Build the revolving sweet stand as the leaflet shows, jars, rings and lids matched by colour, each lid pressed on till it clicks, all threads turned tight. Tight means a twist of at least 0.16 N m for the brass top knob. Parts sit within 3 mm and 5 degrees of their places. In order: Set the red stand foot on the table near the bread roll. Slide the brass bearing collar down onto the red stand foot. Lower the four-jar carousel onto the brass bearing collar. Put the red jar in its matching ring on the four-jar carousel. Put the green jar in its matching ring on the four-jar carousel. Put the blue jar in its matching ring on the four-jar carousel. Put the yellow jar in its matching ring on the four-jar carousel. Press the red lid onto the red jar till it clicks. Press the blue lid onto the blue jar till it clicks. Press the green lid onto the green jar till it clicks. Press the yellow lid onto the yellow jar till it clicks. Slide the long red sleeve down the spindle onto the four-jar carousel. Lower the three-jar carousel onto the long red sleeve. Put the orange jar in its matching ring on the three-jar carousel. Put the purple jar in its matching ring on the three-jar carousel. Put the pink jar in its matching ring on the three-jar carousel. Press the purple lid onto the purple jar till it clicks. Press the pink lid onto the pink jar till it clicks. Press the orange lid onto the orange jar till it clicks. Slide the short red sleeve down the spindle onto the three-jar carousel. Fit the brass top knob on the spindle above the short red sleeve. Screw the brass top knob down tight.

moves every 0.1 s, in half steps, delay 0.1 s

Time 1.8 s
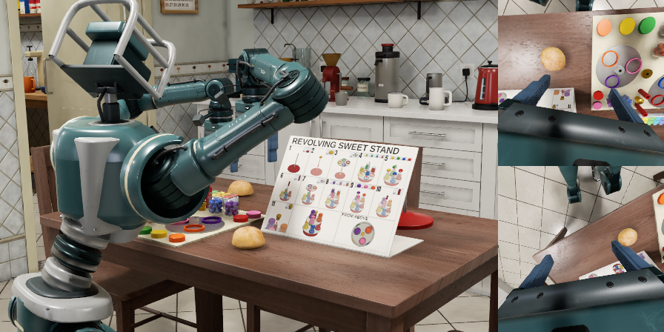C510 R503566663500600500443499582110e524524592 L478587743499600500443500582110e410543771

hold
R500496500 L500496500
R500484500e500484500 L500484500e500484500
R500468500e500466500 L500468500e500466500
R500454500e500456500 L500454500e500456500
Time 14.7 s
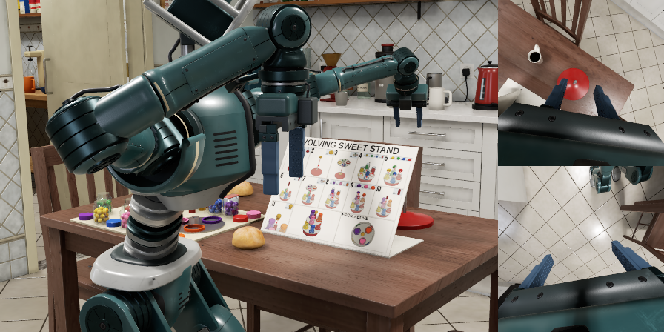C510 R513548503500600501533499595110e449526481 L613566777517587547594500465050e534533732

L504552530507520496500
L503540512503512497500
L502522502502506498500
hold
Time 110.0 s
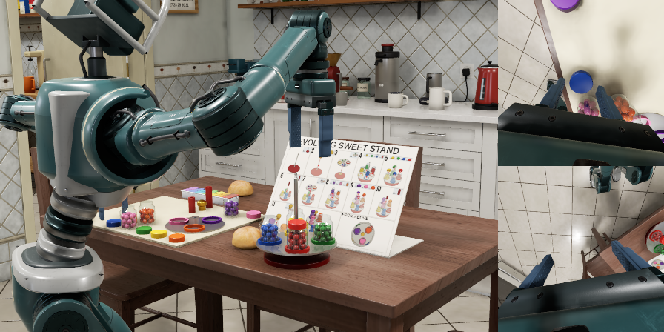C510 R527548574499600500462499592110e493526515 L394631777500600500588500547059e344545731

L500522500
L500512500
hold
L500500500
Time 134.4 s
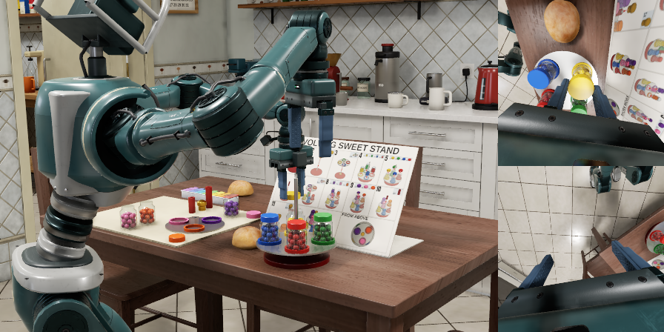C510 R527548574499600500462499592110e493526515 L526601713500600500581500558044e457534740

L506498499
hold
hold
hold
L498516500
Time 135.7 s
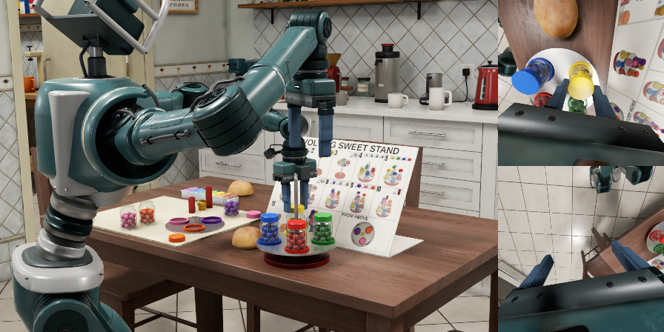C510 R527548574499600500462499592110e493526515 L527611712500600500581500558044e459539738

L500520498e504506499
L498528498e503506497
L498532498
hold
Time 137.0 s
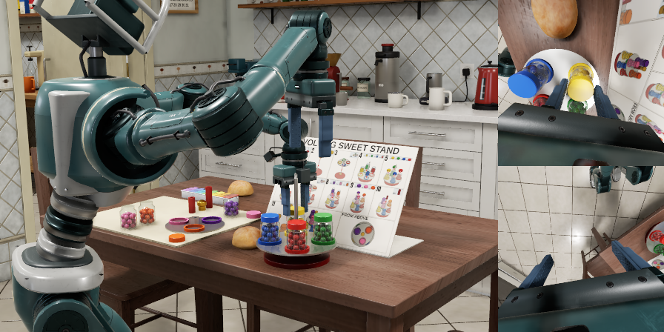C510 R527548574499600500462499592110e493526515 L527612712500600500581500558053e459539738

hold
L500496500
L500484502
L497470507
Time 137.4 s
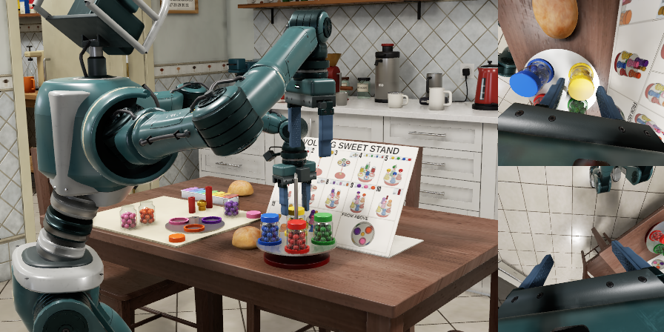C510 R527548574499600500462499592110e493526515 L527611712500600500581500558059e459539738

L483466526
L470470551502502502500
L457478577507510505500e453480537
L446482593510520508479e449482538
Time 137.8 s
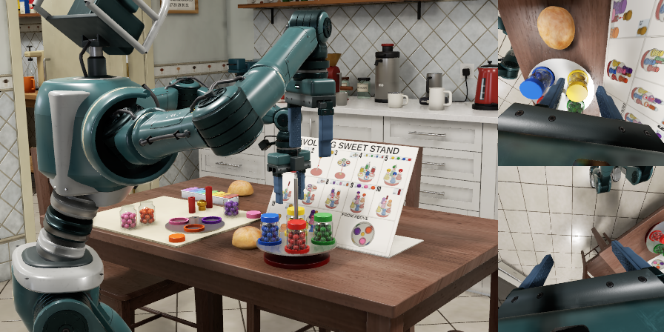C510 R527548574499600500462499592110e493526515 L523604720500600501582500557059e454536742

L442490600512526508500e446482536
L442498602516526509500e446488532
L442502602516526507500
L444504602516526507500
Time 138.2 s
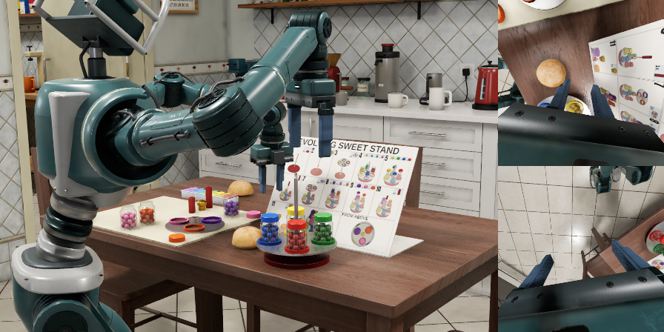C510 R527548574499600500462499592110e493527515 L510603741495599511591500541038e443533750

L445508604518526506500
L446508602518526506500
L444510602517526504500e439498521
L447512604517528503500e439500519
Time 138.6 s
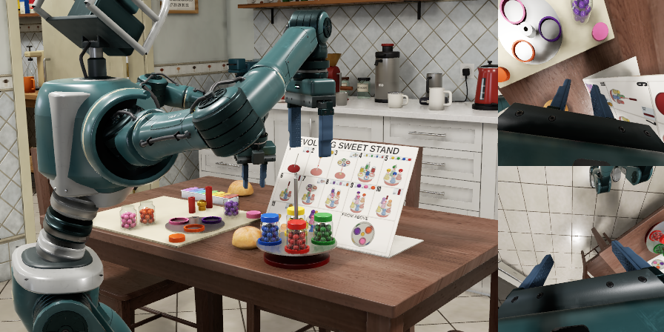C510 R527548574499600500462499592110e493527515 L498604763494597524597500523038e430534756

L447512604517528503500e440506517
L446514602517526503500e437508513
L448512601518526500500
L450510601518526500500
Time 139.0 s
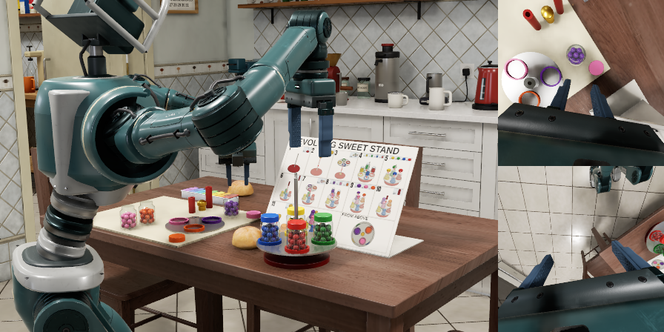C510 R527548574499600500462499592110e493526515 L486607785499593536600500503038e417534759

L450510601518526498500
L448510601518526498500
L450508601518526498500
L452506600516526497500
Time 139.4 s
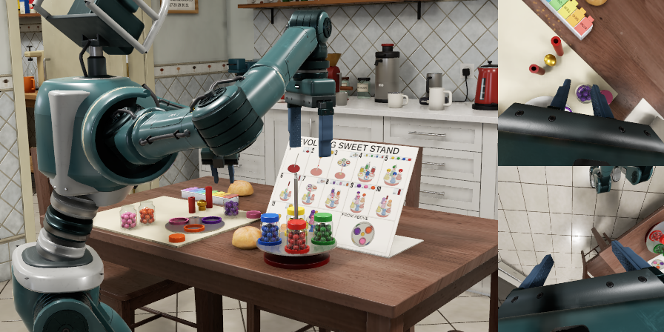C510 R527548574499600500462499592110e493526515 L475609807508588547599500483038e404538761

L453506594512520497500
L453504588508512498500
L465502567
L475500544
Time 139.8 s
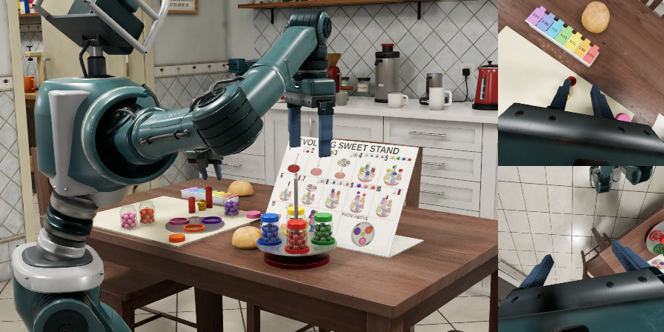C510 R527548574499600500462499592110e493526515 L465610826515584552596500471038e397540760

L490500521e502496502
L497500507e502494500
Le502496500
hold
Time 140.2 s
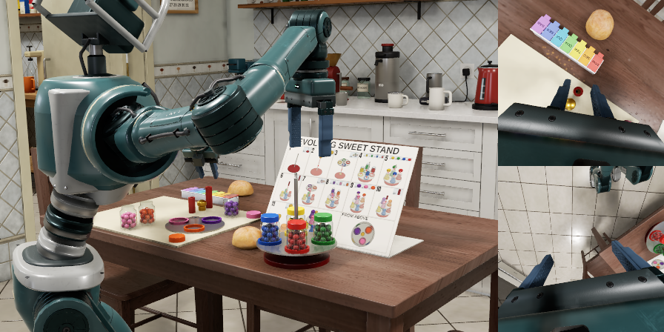C510 R527548574499600500462499592110e492526515 L463610830516584552596500471038e397540760

hold
hold
L500518498
L500536498
L500546498
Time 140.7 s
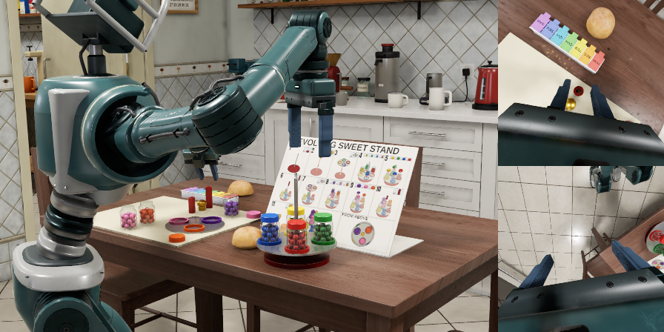C510 R527548574499600500462499592110e492526515 L463613830515584552596500471038e397540760

L500546498
L500540498
L500528500
L502514500
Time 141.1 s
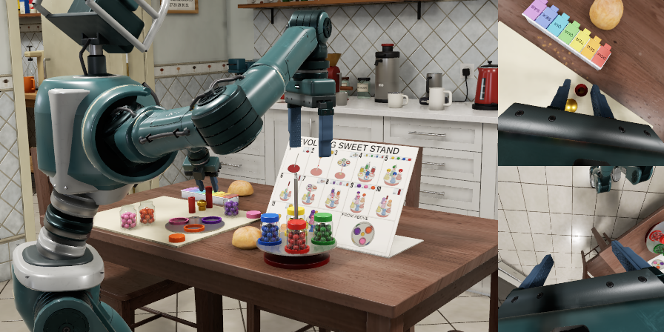C510 R527548574499600500462499592110e492526515 L463622830515584552596500471038e401542760

hold
L500500500
L500500500500500500475
hold
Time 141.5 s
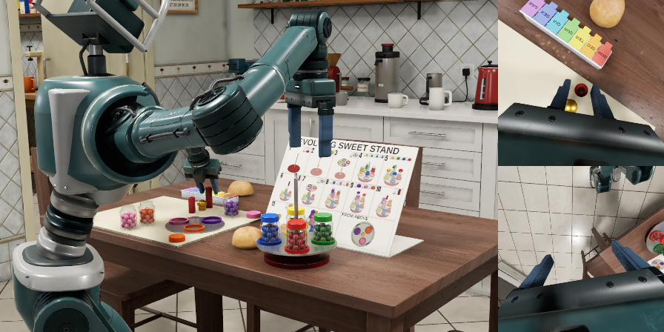C510 R527548574499600500462499592110e492526515 L463623830515584552596500471037e401543761

hold
hold
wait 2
L500496500500500500491
L500480500
